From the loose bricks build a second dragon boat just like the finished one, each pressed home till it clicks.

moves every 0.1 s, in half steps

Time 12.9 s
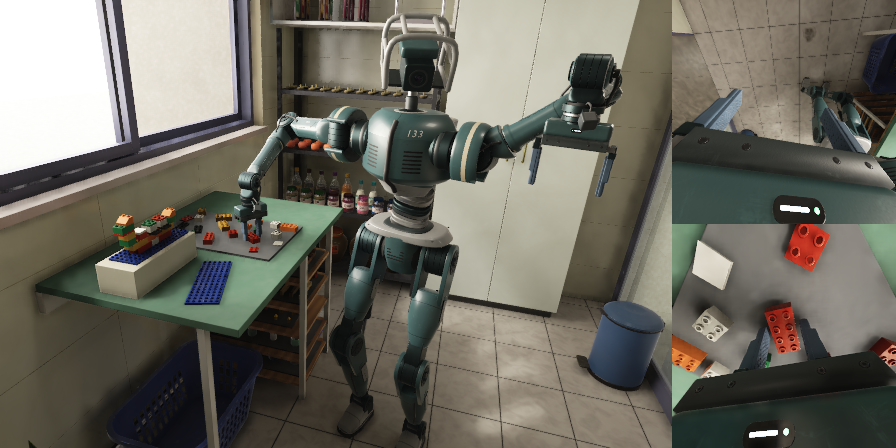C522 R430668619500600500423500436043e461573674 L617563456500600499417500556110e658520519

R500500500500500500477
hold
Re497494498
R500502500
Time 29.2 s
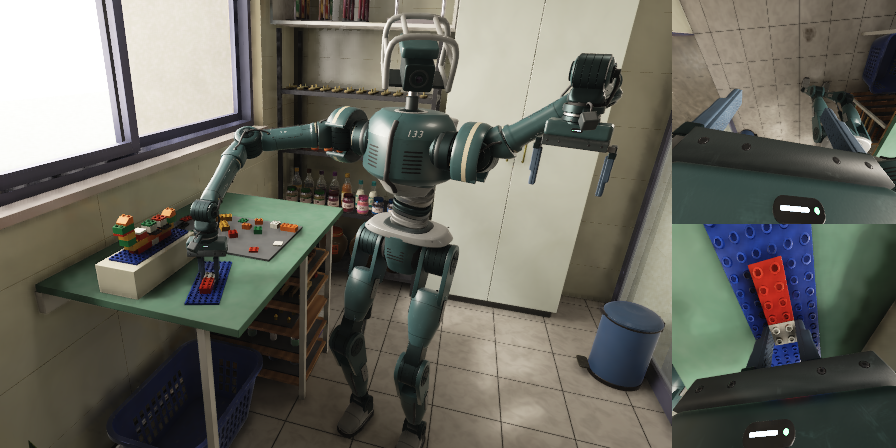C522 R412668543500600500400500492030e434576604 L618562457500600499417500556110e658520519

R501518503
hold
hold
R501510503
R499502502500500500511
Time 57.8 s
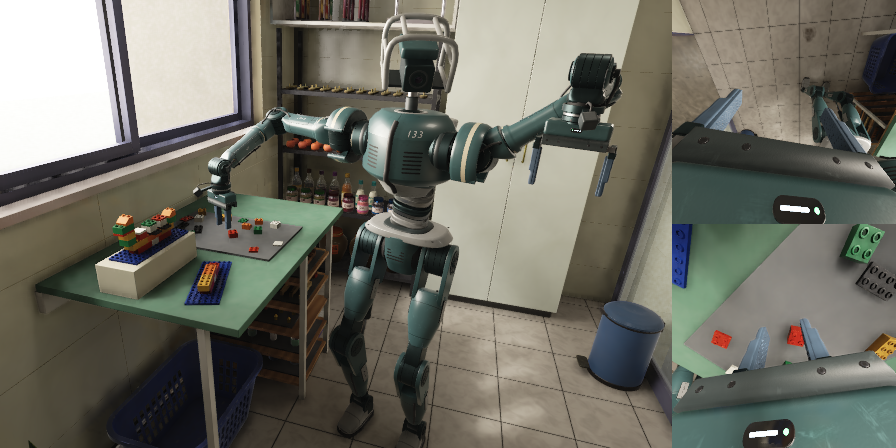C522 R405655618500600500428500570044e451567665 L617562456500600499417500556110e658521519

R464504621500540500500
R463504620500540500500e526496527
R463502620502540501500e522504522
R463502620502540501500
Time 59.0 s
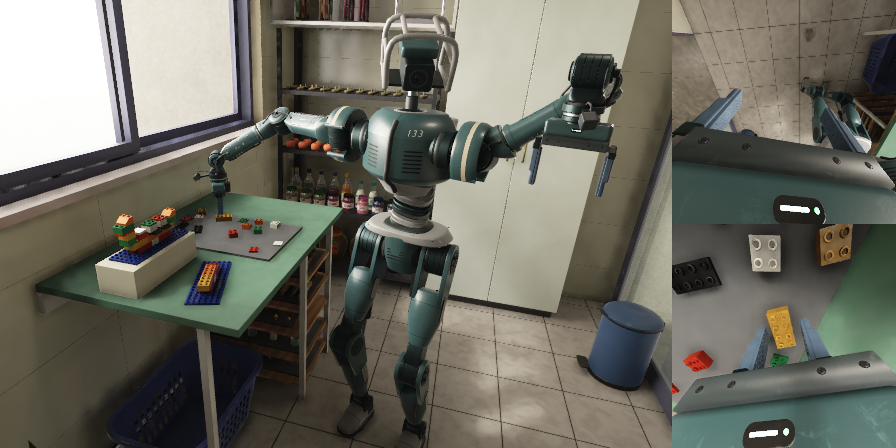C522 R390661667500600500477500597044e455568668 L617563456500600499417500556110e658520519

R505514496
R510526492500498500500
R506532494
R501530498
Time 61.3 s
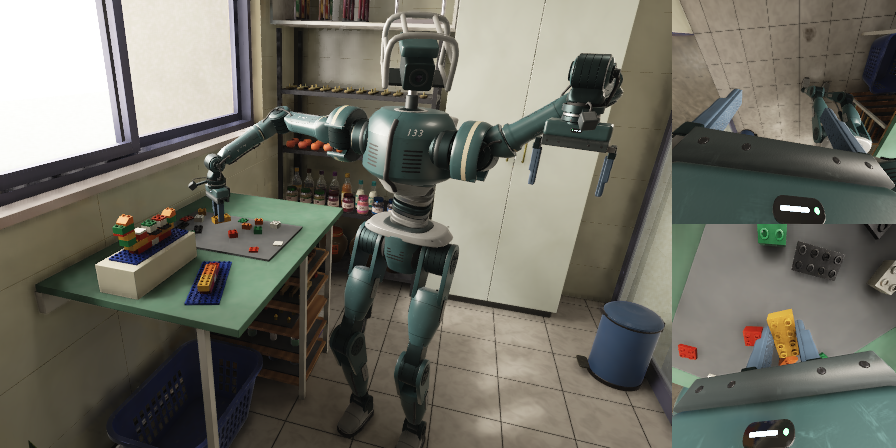C522 R397656632500600500437500578030e454567668 L617562456500600499417500556110e658520519

R522492378498454499500
R522492378500454500500
R521492380500456500500
R519492380498456499500
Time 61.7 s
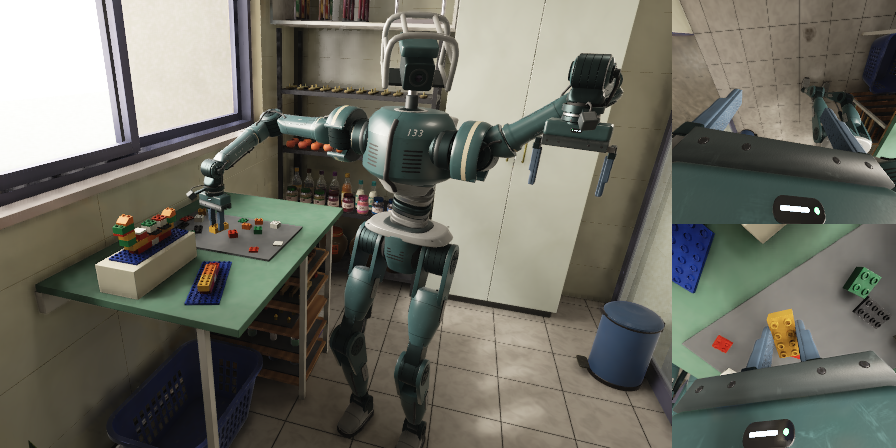C522 R402654606500600501415500553030e447568659 L617563456500600499417500556110e658520519

R520492379498456499500
R521492380498456499500
R520492381500456500500
R521492380500454500500
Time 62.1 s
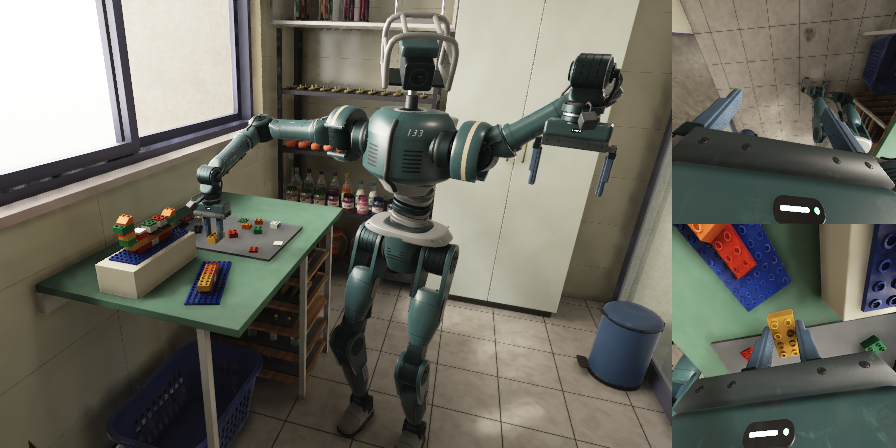C522 R406653580500600500402500522030e439571645 L617562456500600499417500556110e658520519

R520494381498456499500
R519500388497458501500
R515514413499468502500e483508424
R511526443500478500500
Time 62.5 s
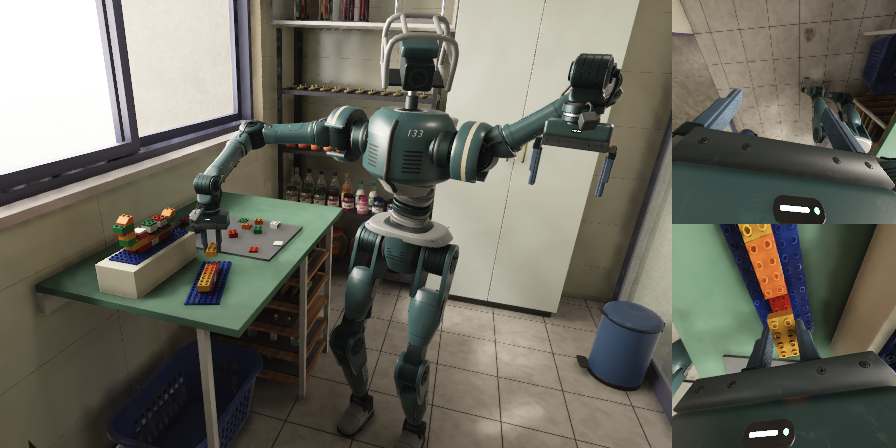C522 R410654559500600500400500495030e434574627 L617563456500600499417500556110e658520519

R503522472
R501512494
R499504502
hold
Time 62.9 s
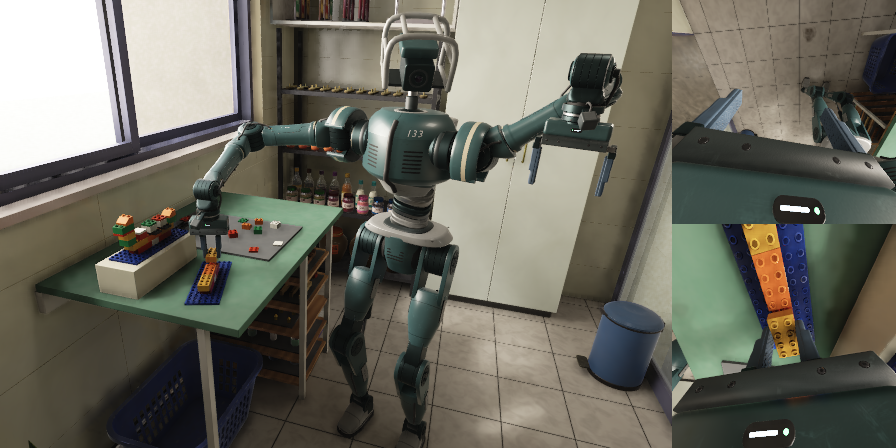C522 R410656557500600500400500492030e433575623 L617562457500600499417500556110e658520519

hold
hold
R501504503
R501508503
R501512503
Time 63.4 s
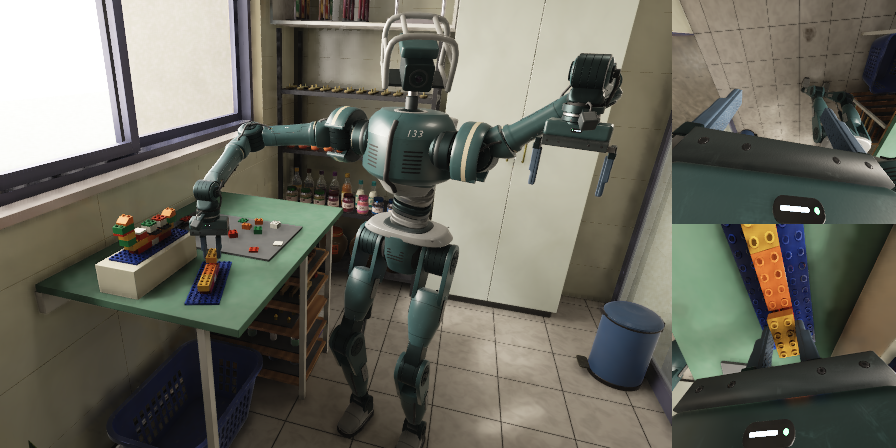C522 R410657557500600500400500492030e433575623 L617563456500600499417500556110e658520519

R500514500
R501518498
R499520497
R499518497
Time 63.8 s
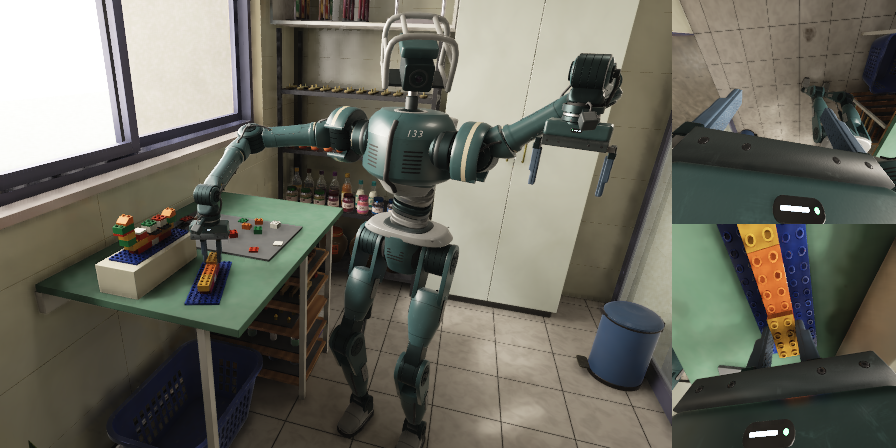C522 R410661557500600500400500492030e433577622 L617563456500600499417500556110e658520519

R501514498
R502512501
R501516503
R502524504
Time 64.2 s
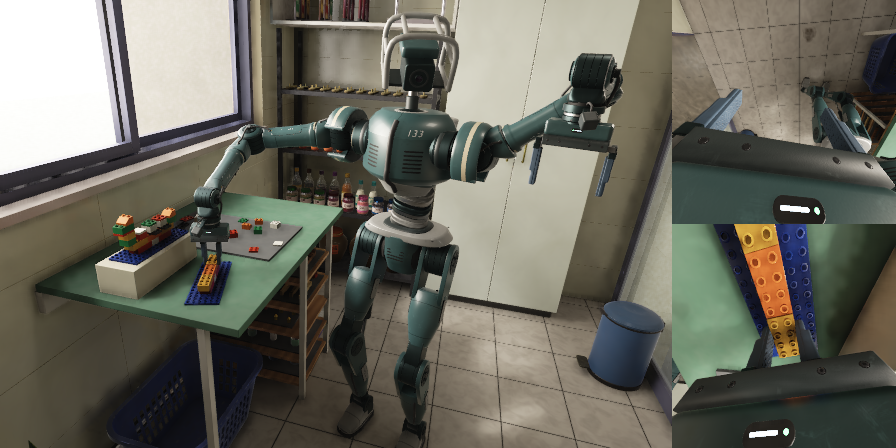C522 R410662557500600499400500492030e433577621 L618563457500600499417500556110e658520519

R502528504503498499500
hold
R503526507502500497500
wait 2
R501512503501500498500
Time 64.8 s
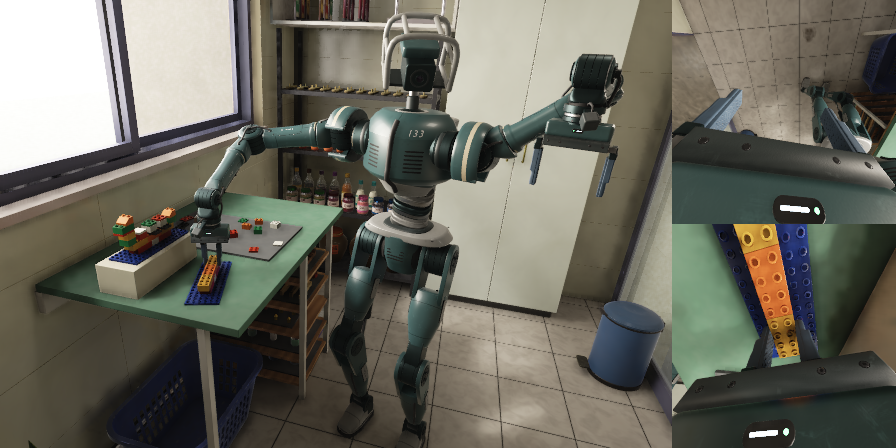C522 R410663557499600500400499492030e433578621 L618563457499600499417500556110e658520519

R502502501501500498511
R500500500
hold
hold
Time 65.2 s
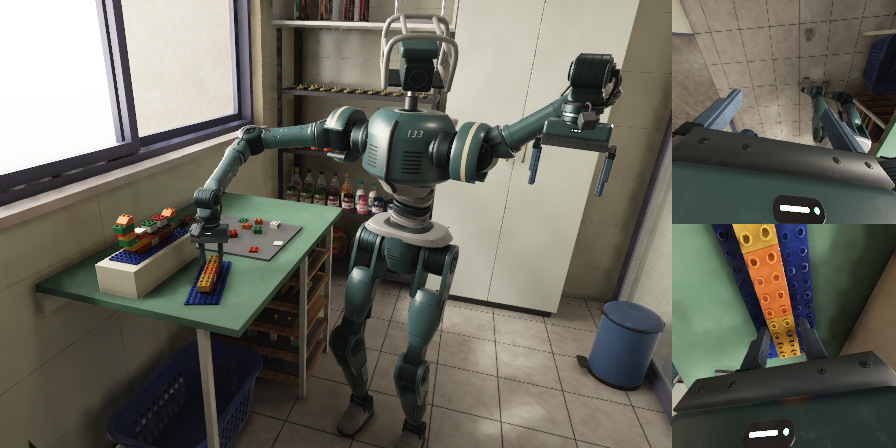C522 R410663557500600500400500492041e433578621 L617562456500600499417500556110e658520519

R502494501
R501474505500502500500
R503454518500508500513
R511456556500522500500
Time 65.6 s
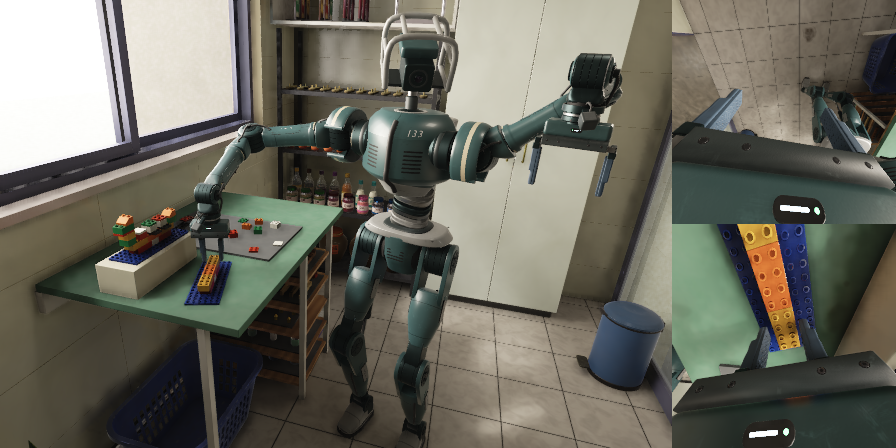C522 R410659558500600500400500493041e434576624 L617562456500600499417500556110e658520519

R516470594500538500522
R515486614500546500500
R510496616501550498510
R493502615501552498500
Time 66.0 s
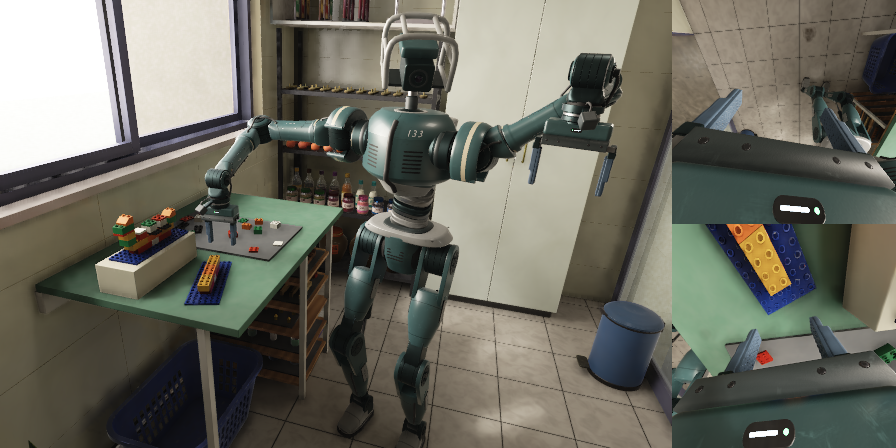C522 R413654581500600500403500526071e439572645 L617562457500600499417500556110e658520519

R474504613500554500503
R457504610500556500500
R446504605503556499500
R434504598502556501500
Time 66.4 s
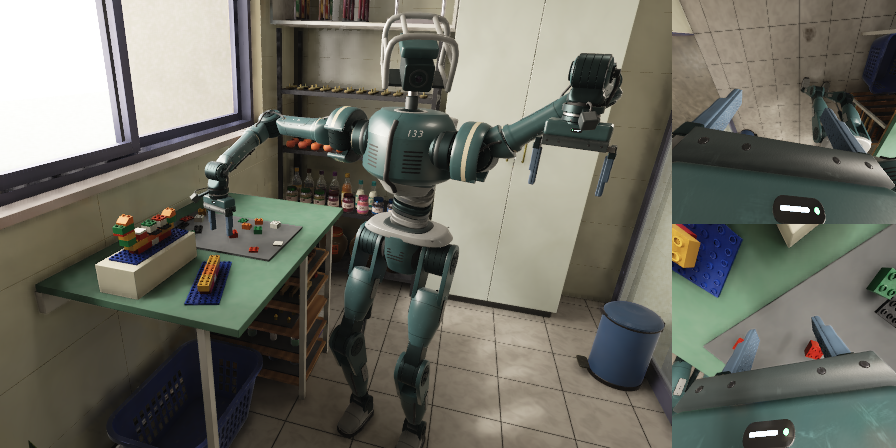C522 R405655604500600500422500562074e446569658 L617562457500600499417500556110e658520519

R426504591502554501500
R422504591502554501500
R421504588502552501500
R421508588502552501500
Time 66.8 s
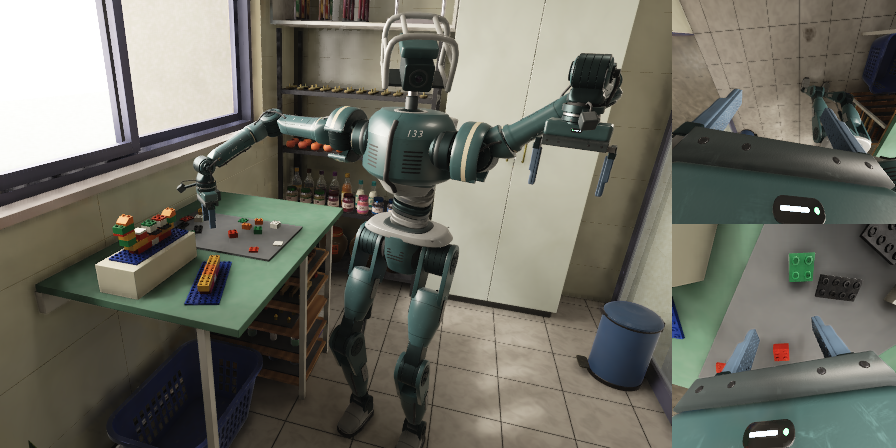C522 R389655624500600500453500588074e447569659 L617562456500600499417500556110e658520519

R425512581501550503500
R443522564501538503500
R462528540502524501500
R481520519502510501500
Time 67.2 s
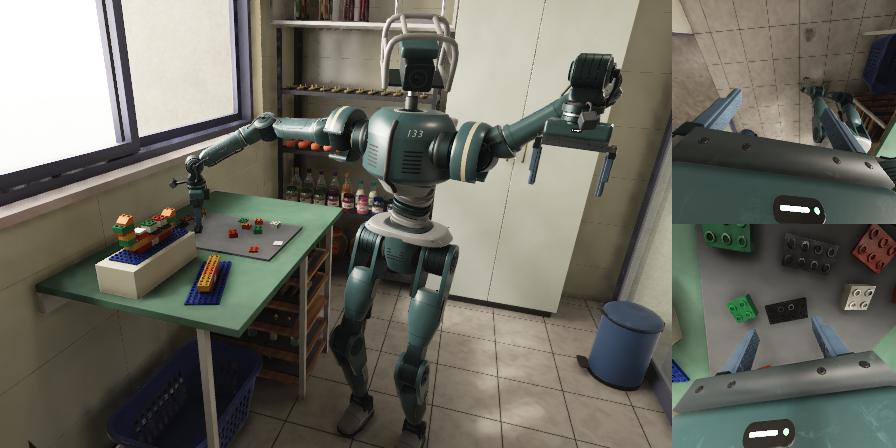C522 R377660637500600500480500598074e442572652 L617562457500600499417500556110e658520519

R494508506
hold
hold
R500516500500500500497
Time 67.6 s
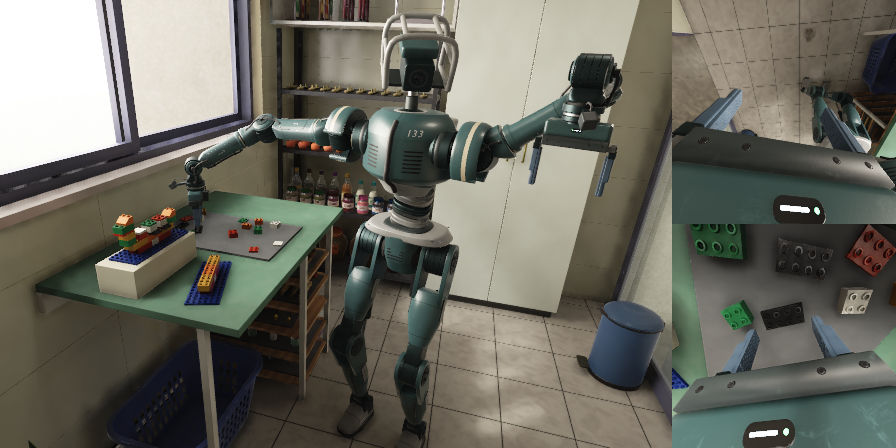C522 R376661638500600500481500598074e442573651 L617562456500600499417500556110e658520519

R502532501
R502538501
R500534500
R500520500
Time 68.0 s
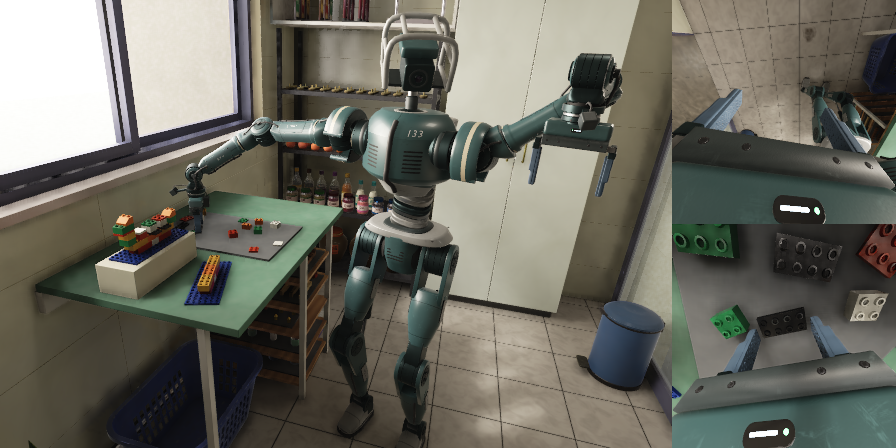C522 R376667638500600500481500598071e440575647 L617562456500600499417500556110e658520519

hold
hold
R500500500500500500481
hold
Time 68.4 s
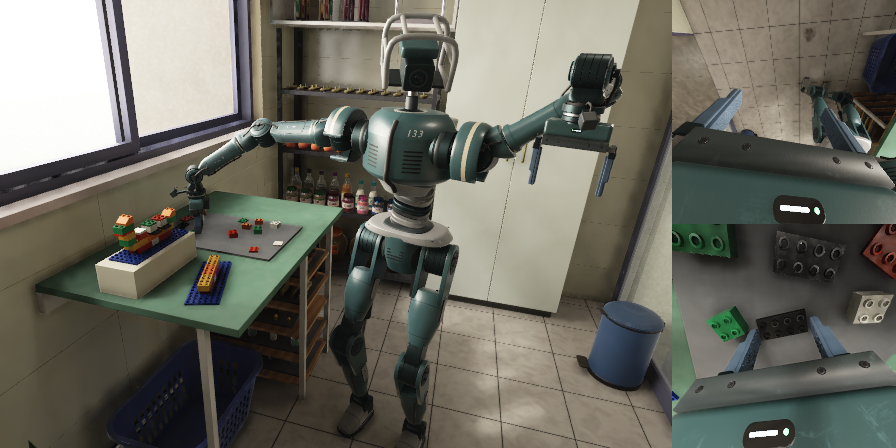C522 R376669638500600500481500598065e440576647 L617563456500600499417500556110e658520519

hold
hold
hold
hold
R501474498
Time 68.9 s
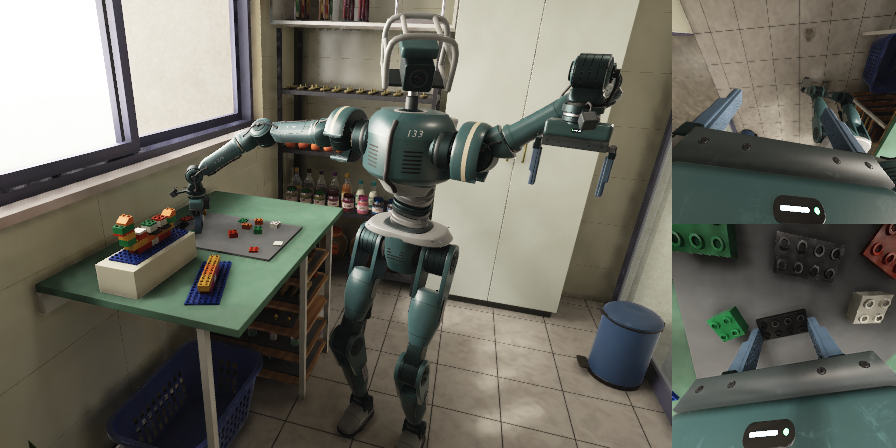C522 R376668638500600500481500598063e440576647 L617563456500600499417500556110e658520519

R506448494500496500500
R534440471500484500500
R565448446498470499500
R583466429498462499500
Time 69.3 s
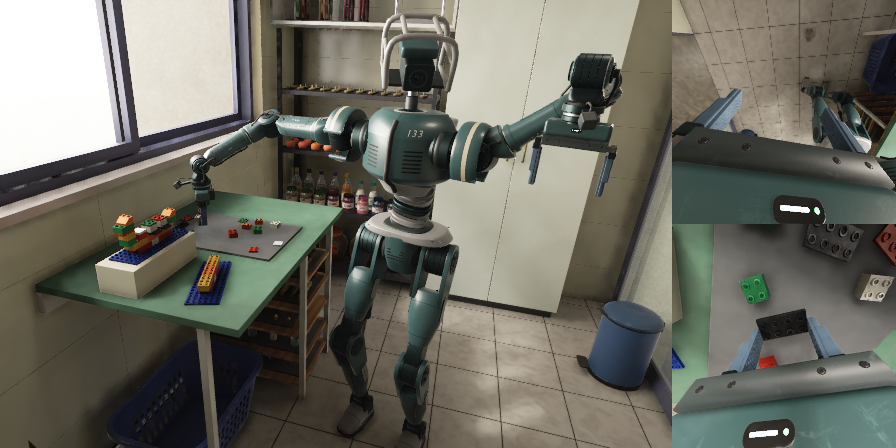C522 R385656630499600500466500594063e446569657 L617563456500600499417500556110e658520519

R587484422499458497500
R582494411499454497500
R572496401499450497500
R560496394499450497500
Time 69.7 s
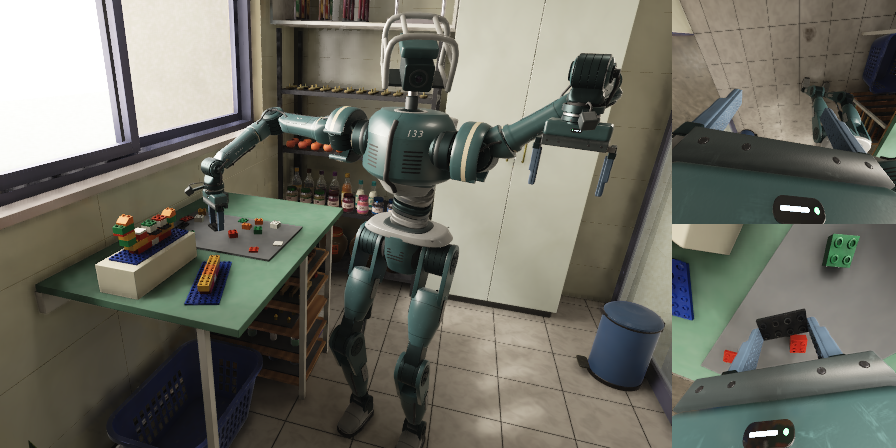C522 R401655611500600500436499577063e448567661 L617562456500600499417500556110e658520519

R547494388499450497500
R534494385498450499500
R524494383500450500500
R517494382500450500500
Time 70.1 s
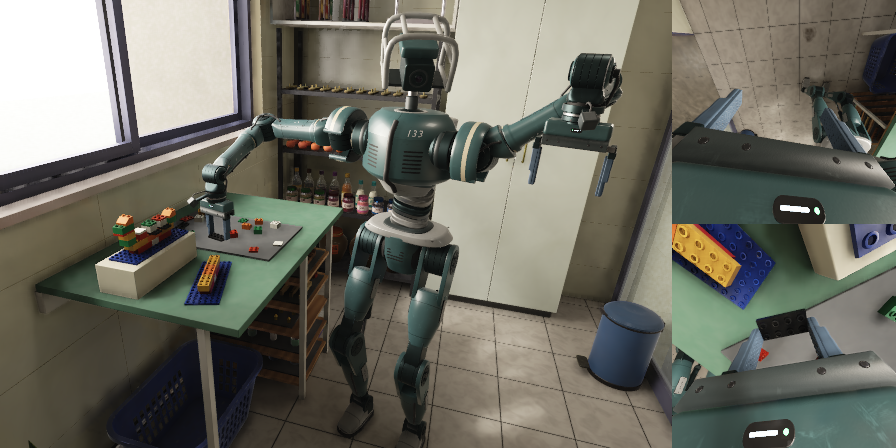C522 R408653586500600501412499548063e442571650 L617562456500600499417500556110e658520519

R511494381498452499500e464518417
R509496381498454499500
R505494379499452502500
R506500382500452500500
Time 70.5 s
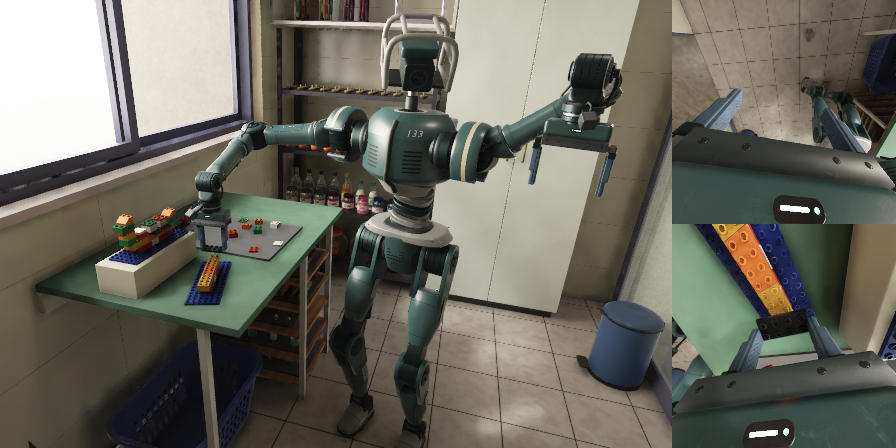C522 R410652564500600500402500519063e435576631 L617563456500600499417500556110e658520519

R505504386500456500500
R505516414499466502500
R503524445499478502500
R500522477500490500500
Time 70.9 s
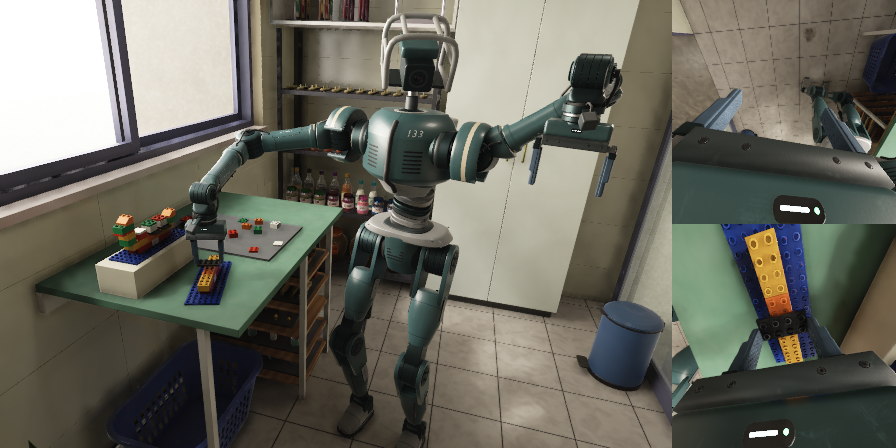C522 R411655545500600501400500494063e433580613 L617563456500600499417500556110e658520519

R500512493
R500504500
hold
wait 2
R500504500
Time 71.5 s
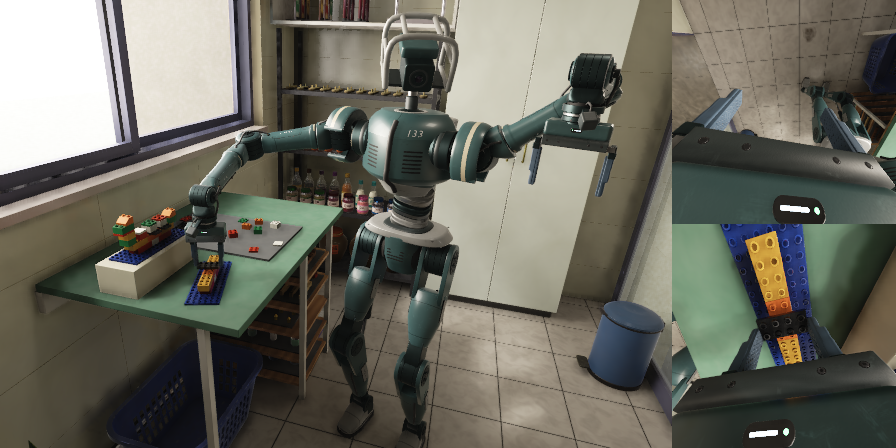C522 R411657544500600501400500492063e433580612 L617563456500600499417500556110e658520519

R501506503
R501510503
R500512500
R500512500
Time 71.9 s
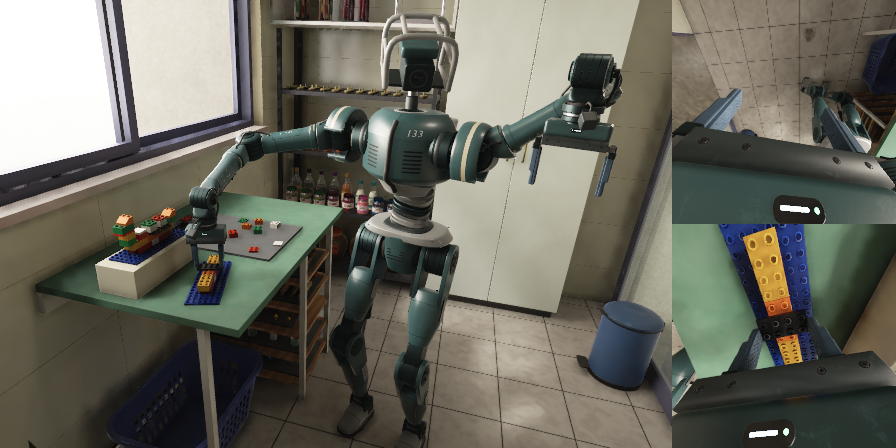C522 R411658545500600501400500492063e434581612 L617563456500600499417500556110e658520519

R502514501
R501516503
R501520503
hold
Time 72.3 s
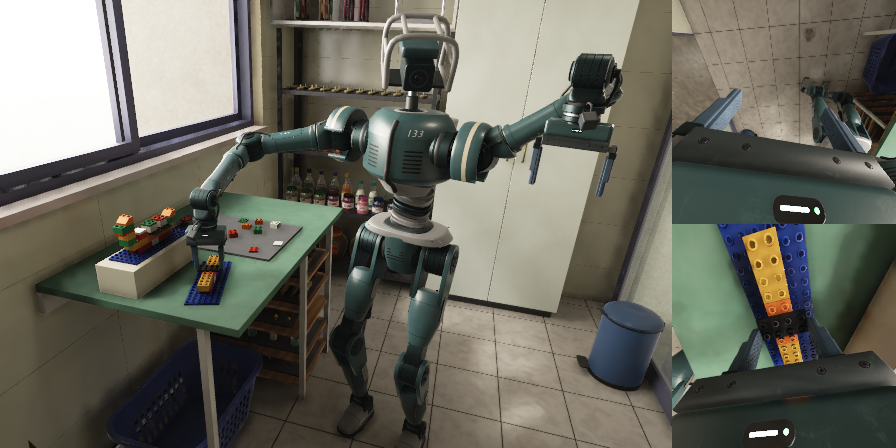C522 R411659544500600500400500492063e434581612 L618563457500600499417500556110e658520519

R502518504
hold
hold
R501508503
R501502503501498498510
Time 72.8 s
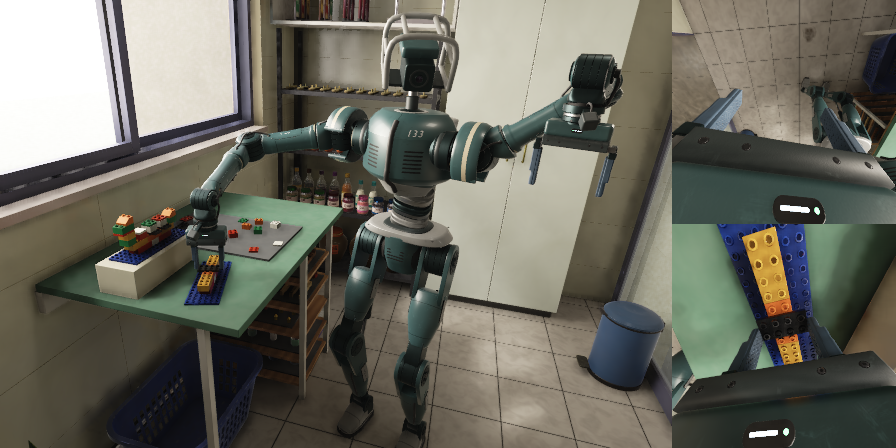C522 R411659544499600500400499492063e434581612 L618563456500600499417500556110e658520519

R500500500
hold
hold
R501496503
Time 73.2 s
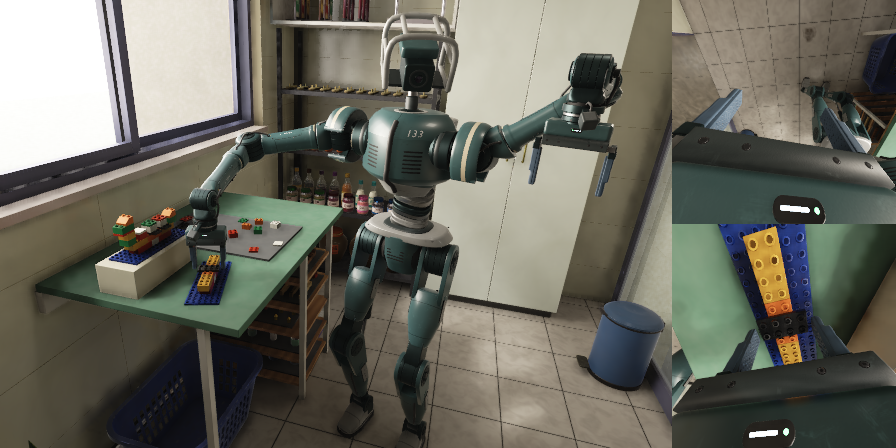C522 R411659544500600500400500492073e434581612 L617562456500600499417500556110e658520519

R501478514
R501460533498498499493
R505466569498494499500
R508482603500492500489
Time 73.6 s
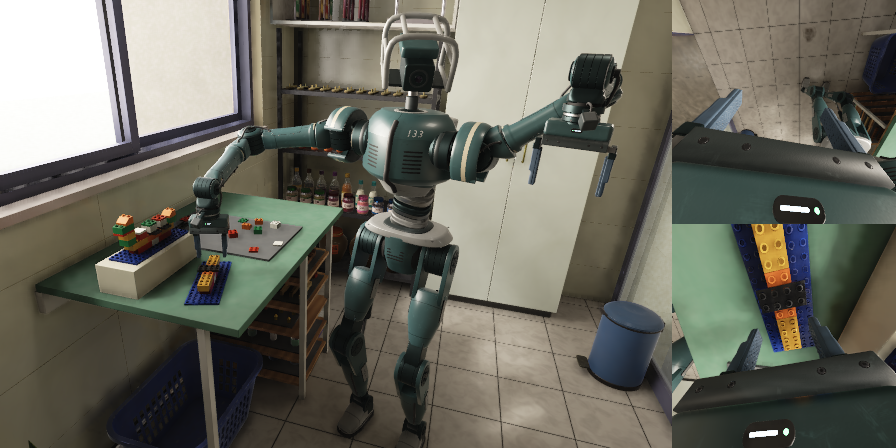C522 R412653552500600500401500490066e433578621 L617563456500600499417500556110e658520519

R509496620501492498500
R510500623501490498494
R507504621501490498500
R499506621500490500494
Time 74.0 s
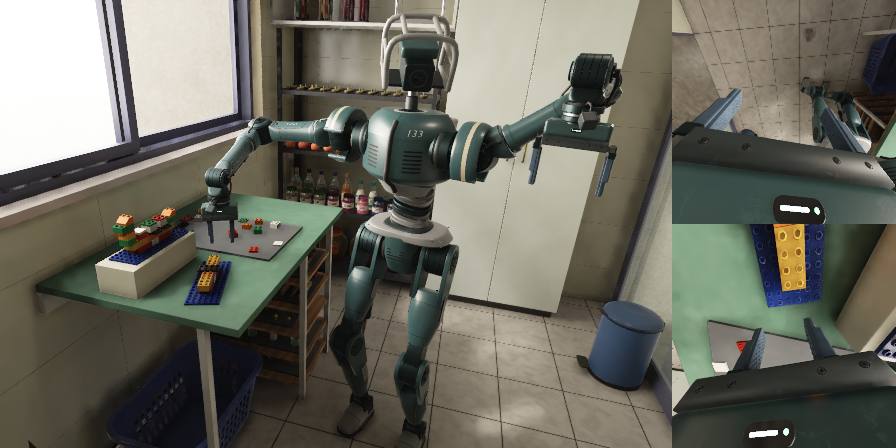C522 R413653578500600500402500483054e439573644 L617562456500600499417500556110e658520519

R489506619498490499500
R475504618500490500497
R454506608500490500500
R433506595501490498500
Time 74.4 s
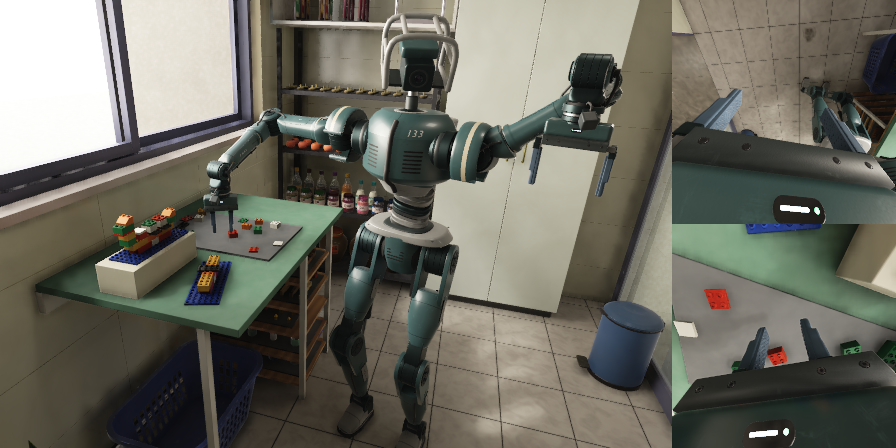C522 R408654603499600500403499475045e447568659 L617562457500600499417500556110e658520519

R411506575501490498500
R392506554502490501500
R385510540501492503500
R390514532501492503500
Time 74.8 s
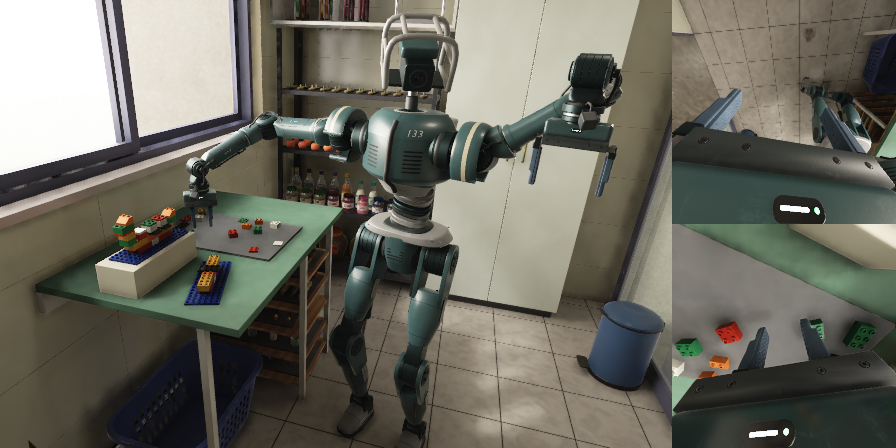C522 R384656617500600500405500468045e443570654 L617563456500600499417500556110e658520519

R415522521
R443528513502496501500e476526443
R474520505e483510462
R489506498e495500485
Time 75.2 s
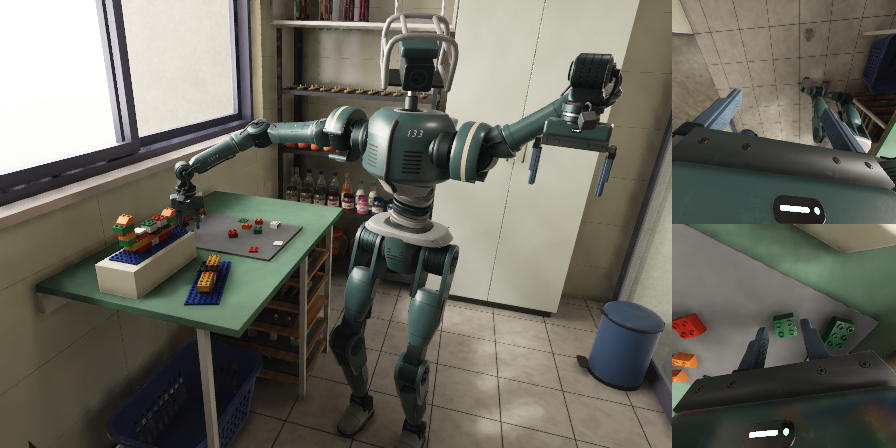C522 R374660619500600500406500466045e438575642 L617562456500600499417500556110e658520519

hold
hold
R500514500
R502528501
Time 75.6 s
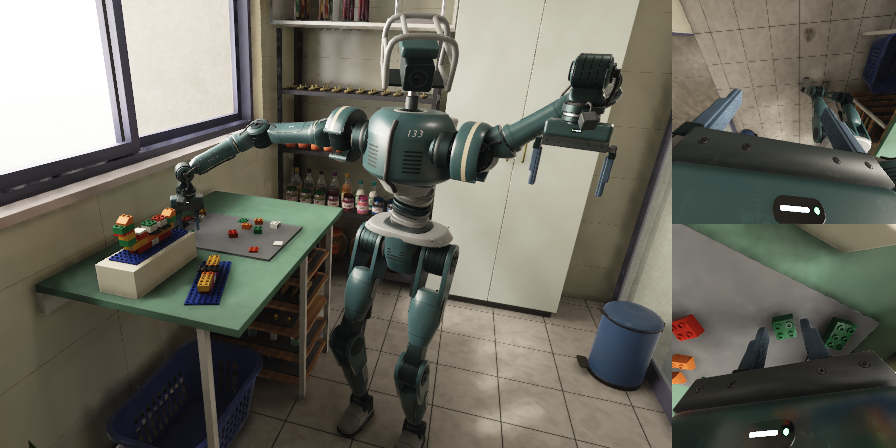C522 R373662619500600500406500466045e438576642 L617563456500600499417500556110e658520519

R503536499500498500500
R500532500
R500518500
R500506500
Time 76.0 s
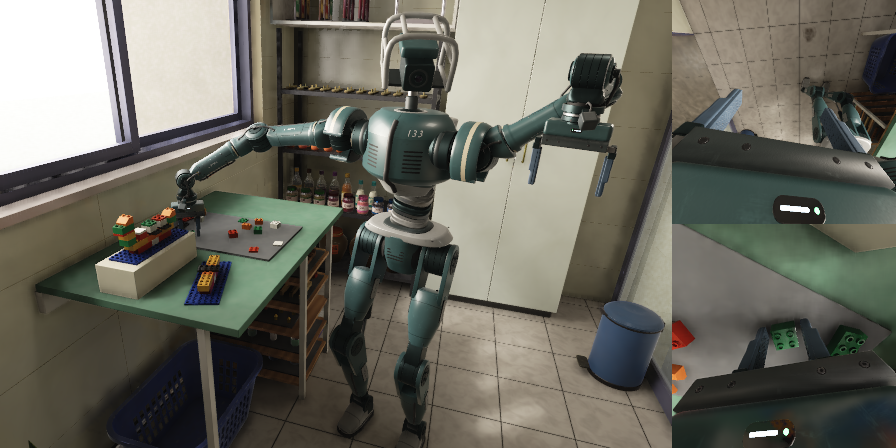C522 R374668619500600500406500465045e437579639 L617563456500600499417500556110e658520519

hold
R500500500500500500475
hold
hold
hold
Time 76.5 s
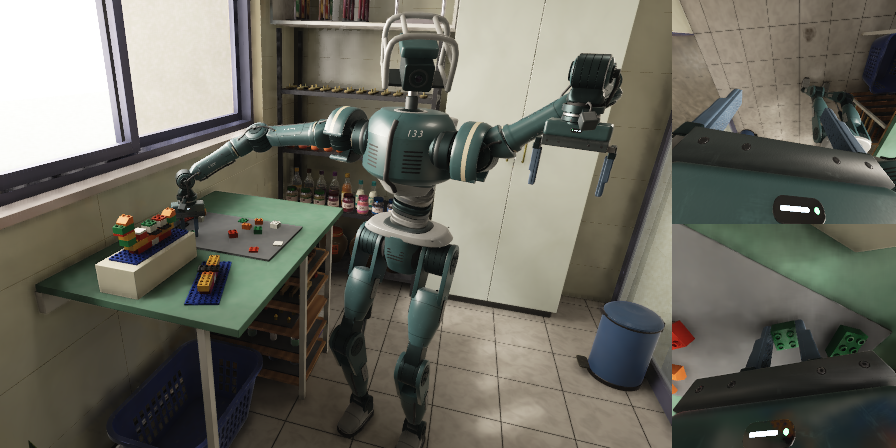C522 R374668619500600500406500465032e437579639 L617563456500600499417500556110e658520519

hold
hold
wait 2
R515480498500502500500
R534460490500504500500
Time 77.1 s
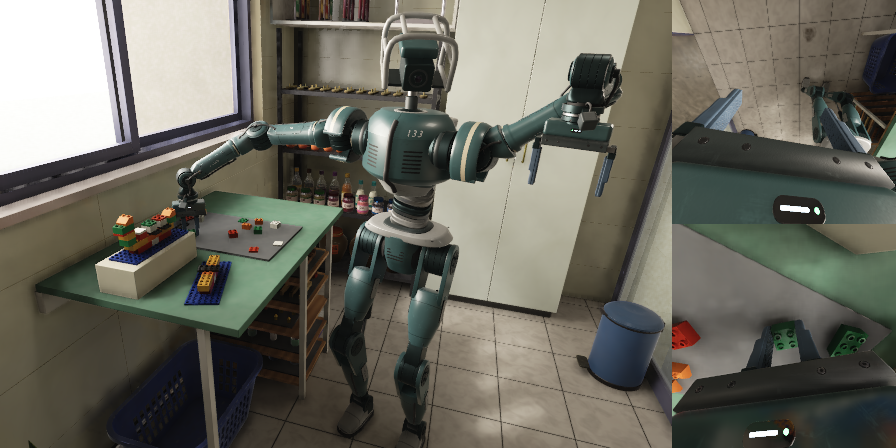C522 R376665619500600500406500466030e438577641 L617563456500600499417500556110e658520519

R564458483498506499500
R591468473498508499500
R601476456499512497500
R598480435499514497500
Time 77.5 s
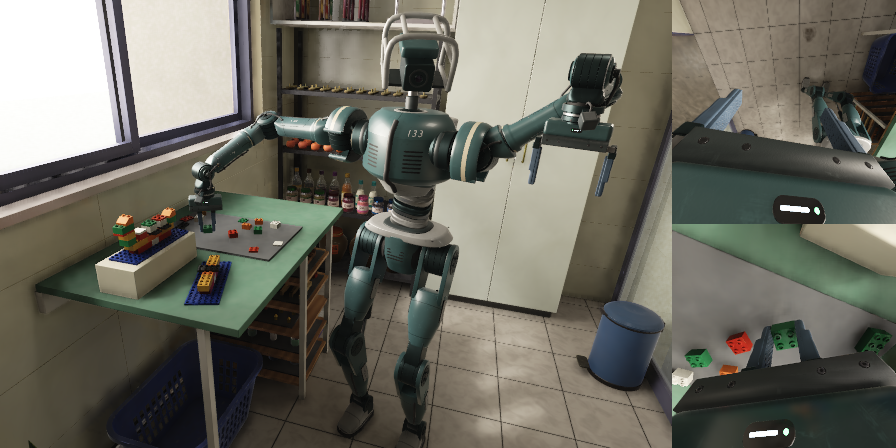C522 R394658612500600500404500473030e444570655 L617562457500600499417500556110e658520519

R581482413501514498500
R562480397501514498500
R540480387500514500500
R526482383500514500500
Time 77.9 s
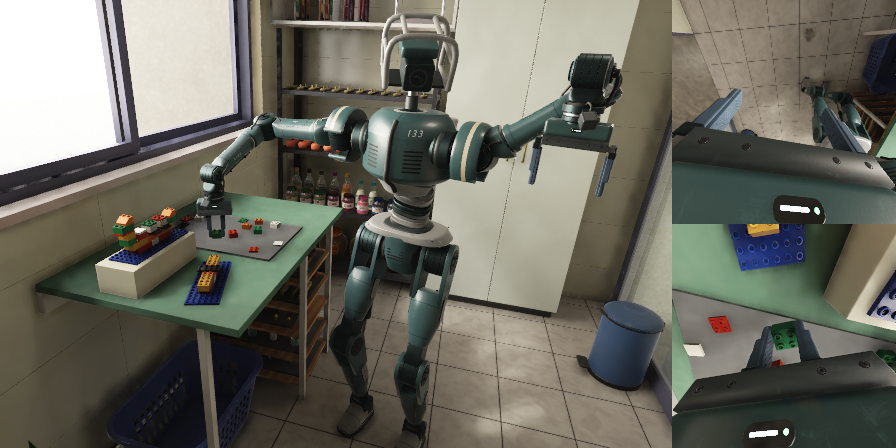C522 R406654590499600500401499483030e442571651 L617563456500600499417500556110e658520519

R519486380498512499500
R517490382498512499500
R513504405500510500500e476512427
R509518435500508500500
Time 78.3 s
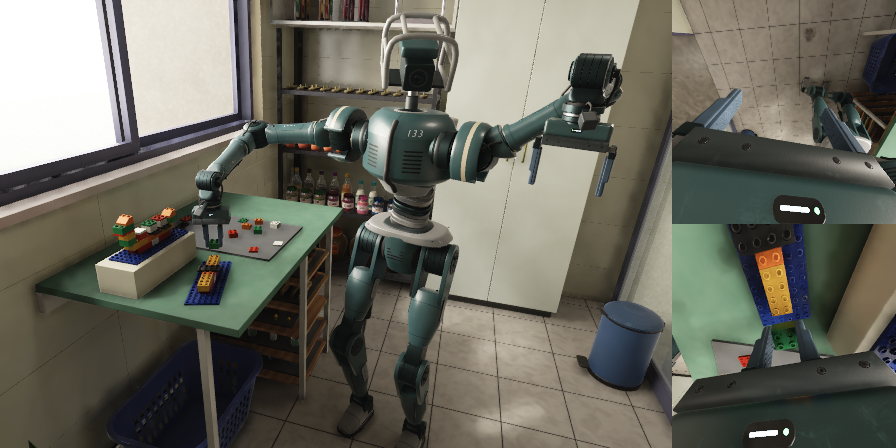C522 R409653567500600500400500491030e436575635 L617563456500600499417500556110e658520519

R504520467
R502514489
hold
hold
hold
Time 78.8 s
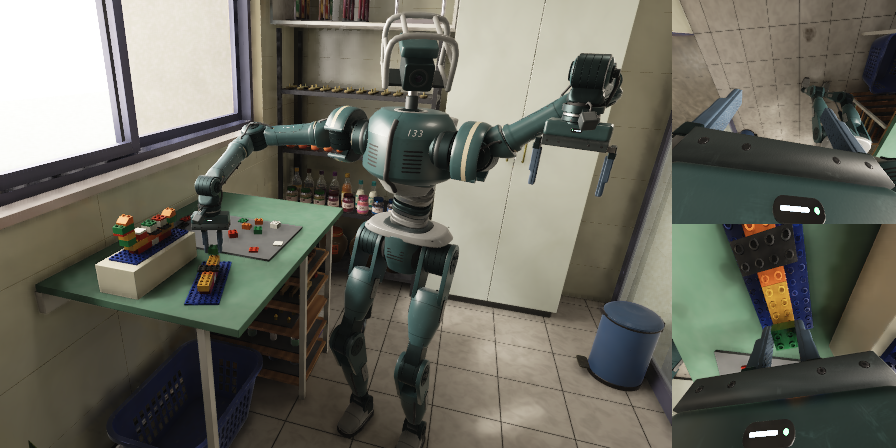C522 R409656565500600500400500492030e435576631 L617563456500600499417500556110e658520519

R499504502
R499508502
R499512502
R502514501
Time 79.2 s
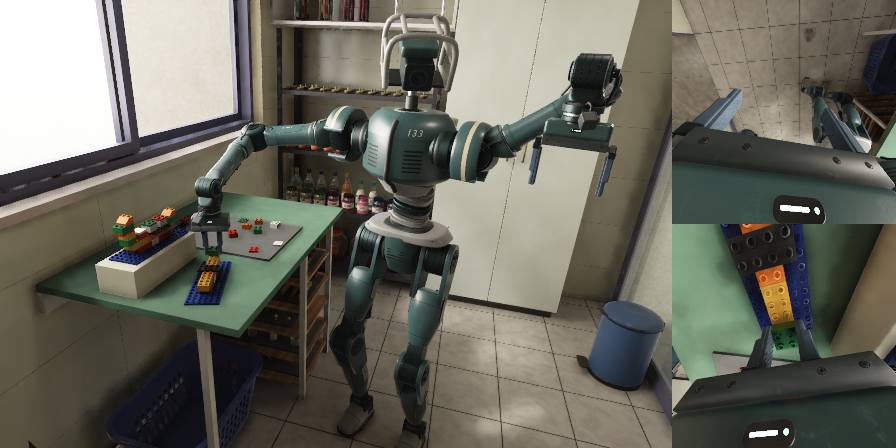C522 R409657565500600500400500492030e435577630 L617563456500600499417500556110e658520519

R502514501
R502516501
hold
hold
R501506503
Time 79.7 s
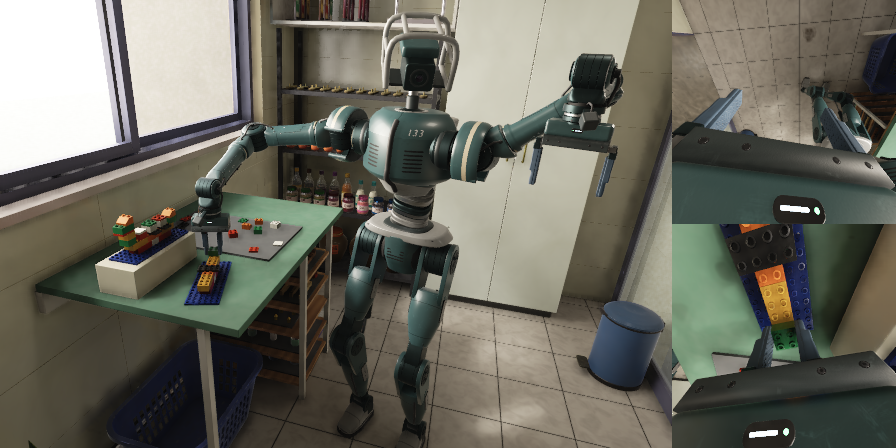C522 R409658565500600499400500492030e435577630 L618563457500600499417500556110e658520519

R501498503
R500496500
hold
R501496498
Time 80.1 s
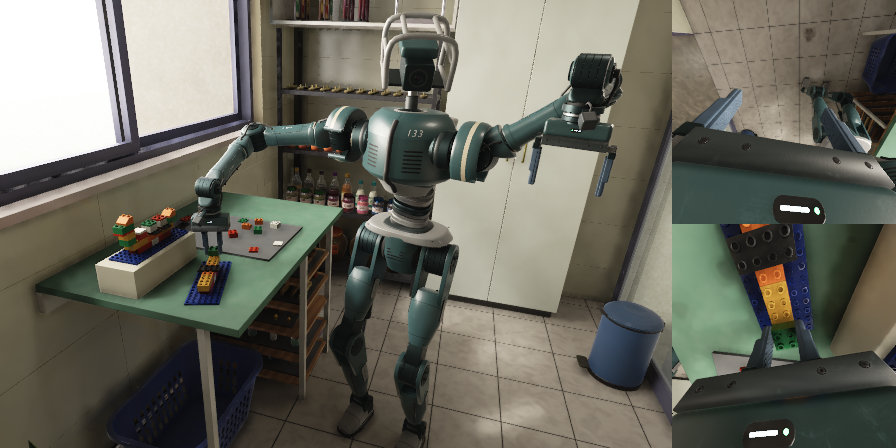C522 R409657565500600500400500492030e435577630 L617562456500600499417500556110e658520519

hold
hold
hold
R500500500500498500500
R500502500
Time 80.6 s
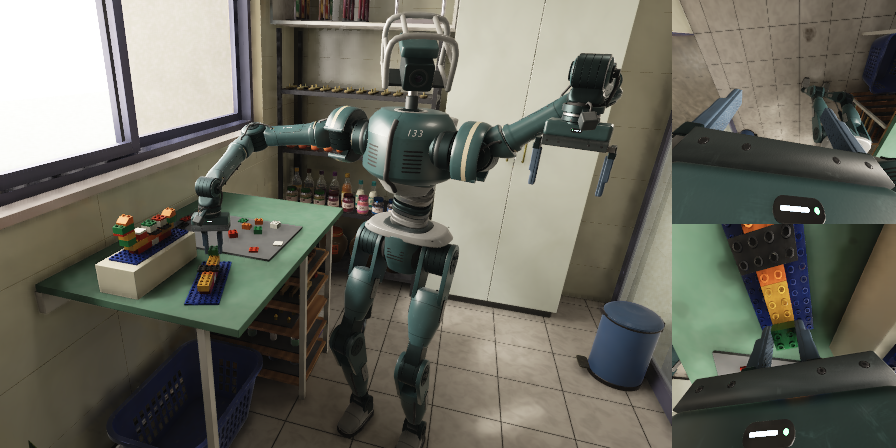C522 R409657565500600500400500491030e435577631 L617562456500600499417500556110e658520519

R500506500
R500510500
R500514500
R502516501
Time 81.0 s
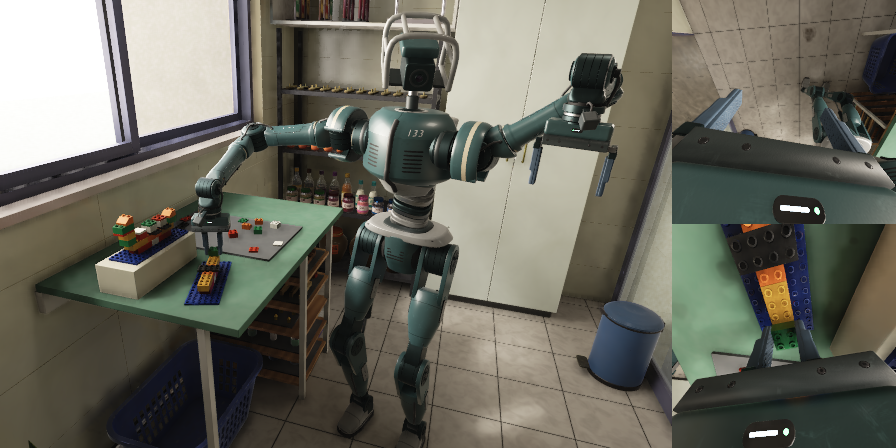C522 R409658565500600500400500491030e435577630 L618562457500600499417500556110e658520519

R502518501
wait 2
R501508503
R499498502
R500496500
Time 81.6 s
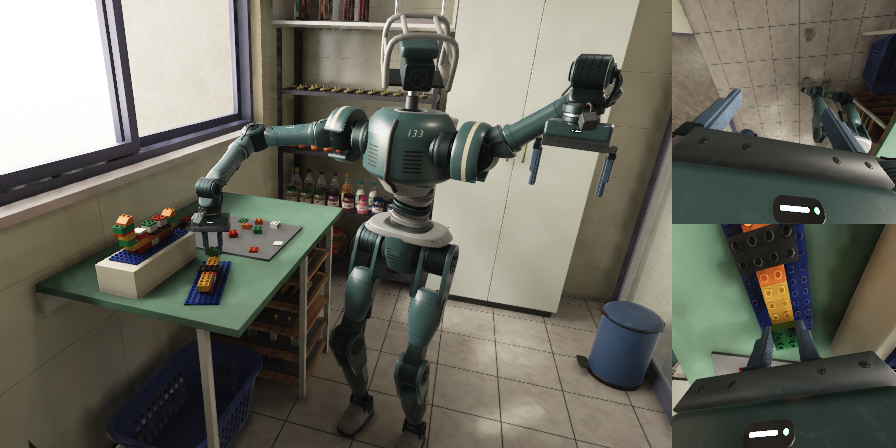C522 R409658565500600499400500491030e435577631 L618563456500600499417500556110e658520519

R501496498502502501500
hold
R500500500500500500500
hold
